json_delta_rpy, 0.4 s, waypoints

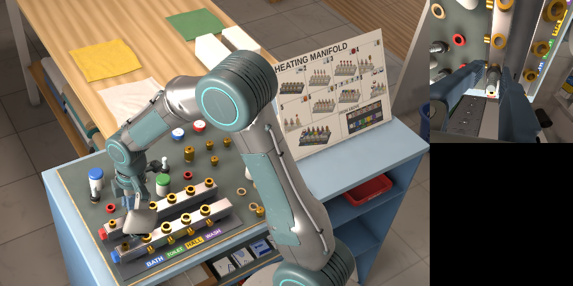R 457 191 82, 0 0 -100, -99 13 0, 32. Base. Camera -330 502 1172, 59 -40 -70, -52 -85 5

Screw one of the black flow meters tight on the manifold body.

{"arm": {"position": {"x": 3.7, "y": -12.3, "z": -0.5}, "rotation": {"roll": 0.2, "pitch": 0.1, "yaw": 51.0}}, "base": {"forward": 0.2, "left": 0.2, "turn_left": 0.0}}
